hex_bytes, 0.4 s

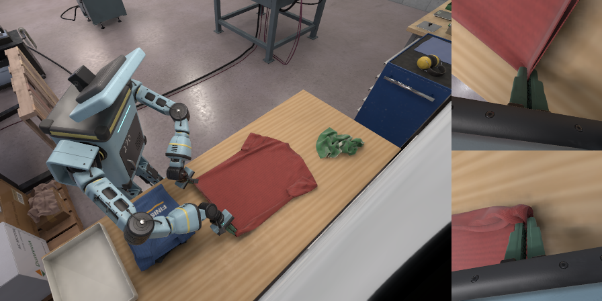R 6 1163 368, 58 78 -22, -68 31 -67, 4. L -232 1164 660, 22 93 30, -54 38 -75, 3. Base. Camera 1207, -2 80 60, 100 3 0

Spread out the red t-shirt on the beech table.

7F38208067FF7E8808FFF7FC817810800800800FFF800800800
